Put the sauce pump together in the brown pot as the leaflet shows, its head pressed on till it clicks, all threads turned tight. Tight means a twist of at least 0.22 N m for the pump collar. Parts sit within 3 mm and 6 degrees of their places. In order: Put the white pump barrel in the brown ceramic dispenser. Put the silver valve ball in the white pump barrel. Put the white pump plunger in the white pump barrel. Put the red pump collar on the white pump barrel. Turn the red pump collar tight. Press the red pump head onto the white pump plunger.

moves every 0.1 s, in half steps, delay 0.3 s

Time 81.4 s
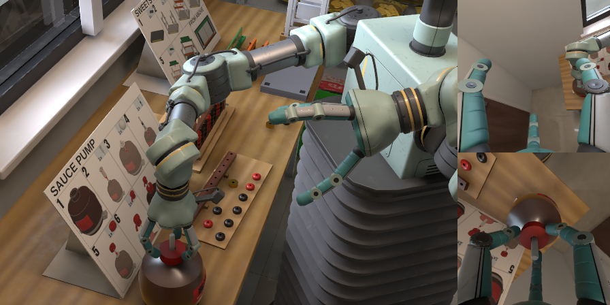C539 R481727456500600500479500402052t500466646i531513646m474522646e495674525 L525631419407537497500507600142t500582647i571459647m429459647e603644365

R503458504t500499500
Ri500502500m499498500
Rm499499500
hold
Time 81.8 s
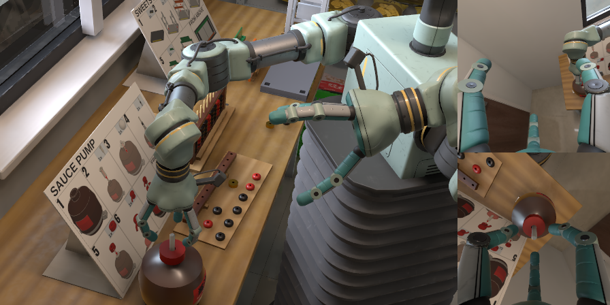C539 R481716456500600500479500402059t500463646i533517646m468520647e494666525 L525631419407537497500507600142t500582647i571459647m429459647e603644365

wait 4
R501482508498500500500t500505500i496498500m504497500
R500468514496500503500
R495454531495498505500i496498500m504497500
R494454548493498507500t500505500i496498500m504498500
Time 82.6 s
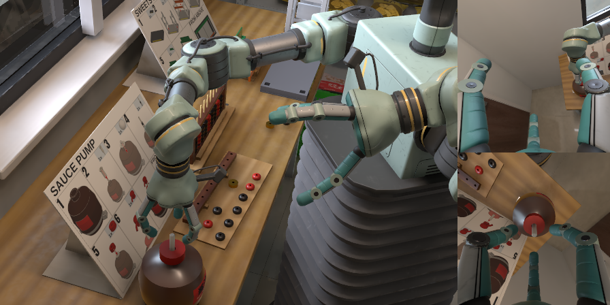C539 R481715456500600500479500402059t500462646i533519646m467519647e494664525 L525631419407537497500507600142t500582647i571459647m429459647e603644365

R490458561492496510500i496498500m504498500
R489466567490494512500t500502499i497498499m504498499
R488472569490492514500t500506498i491495497m509495497
R488476571490492514500t500502499i498499499m503499499
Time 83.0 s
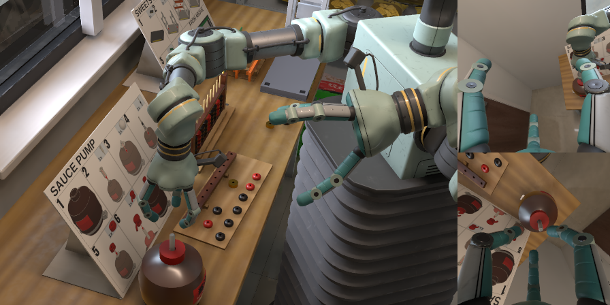C539 R480708461497600497480496402047t500469646i528516646m472516647e492661531 L525631418407537497500507600142t500582647i571459647m429459647e603644365

R489480575491490516500t500506499i493496498m507496498
R489482579493488517500t500498502i503502502m496502502e493512587
R488486583493486519500e496508592
R486486586496484521500e500506593 Le494504501
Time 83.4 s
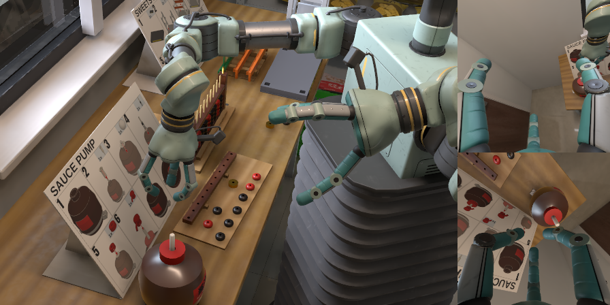C539 R477703473489599490485489402035t500473645i522513645m479513645e488660545 L525631419407537497500507600142t500582647i571459647m429459647e603644365

R484488592496482523500t500498500
R483486598500478524500
R480490607504474526500
R479492615511472527500
